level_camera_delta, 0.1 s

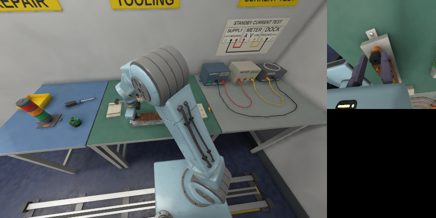R -172 524 399, -1 100 0, 3 0 100, 32. Base. Camera 584, 0 77 64, 100 0 0

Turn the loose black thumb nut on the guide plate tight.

R501498501499500499507 B500500500
